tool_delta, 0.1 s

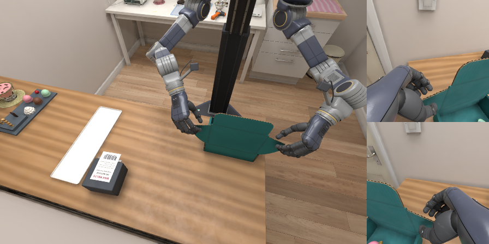R 49 520 366, 62 77 -17, -26 0 -97, 25, tips 15 27 124, 21 67 125, 4 67 125, -12 68 122, -28 70 109. L 322 520 293, -62 77 17, 26 0 97, 26, tips 15 -27 124, 21 -67 125, 4 -68 125, -12 -68 122, -27 -70 109. Base. Camera 712, -1 81 59, 100 1 0

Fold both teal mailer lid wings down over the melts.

R500500515500500500501t500500500i500500500m500500500r500500500l500500500 L500500516500500500501t500500500i500500500m500500500r500499500l500500500 B500500500
